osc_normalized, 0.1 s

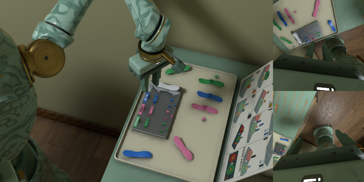R 449 17 277, 0 0 -100, 0 -100 0, 110. L 282 474 231, 0 -1 -100, 14 -99 1, 26. Base. Camera 881 110 1096, -54 29 -79, 48 88 0

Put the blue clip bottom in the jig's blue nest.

[0.000, 0.000, 0.000, 0.000, 0.000, 0.000, -1.00, -0.005, 0.140, -0.076, 0.000, -0.004, 0.066, 0.59, 0.000, 0.000, 0.000]
